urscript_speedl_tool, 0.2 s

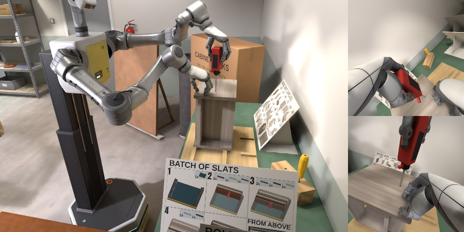R 120 433 1129, 11 93 34, 97 -3 -24, 24, tips 15 31 134, 24 70 136, 7 71 135, -11 70 131. L 194 290 1150, 0 100 0, -90 0 43, 35, tips 14 -24 134, 29 -74 135, 10 -77 135, -11 -65 130. Base. Camera 1509, -1 45 89, 100 3 0

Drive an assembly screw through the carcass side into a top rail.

speedl(in_tool([-0.002, 0.000, 0.000, 0.00, 0.00, 0.00]), a=5) # right
rq_move(197) # right
set_thumb([0.000, 0.000, 0.000]) # right
set_index([0.000, 0.000, 0.000]) # right
set_middle([0.000, 0.000, 0.000]) # right
set_ring([0.000, 0.000, 0.000]) # right
speedl(in_tool([0.002, -0.001, -0.017, -0.01, 0.00, -0.07]), a=5) # left
rq_move(206) # left
set_thumb([0.000, 0.000, 0.000]) # left
set_index([0.000, 0.000, 0.000]) # left
set_middle([0.000, 0.000, 0.000]) # left
set_ring([0.004, -0.005, 0.000]) # left
set_base([0.000, 0.000, 0.00])
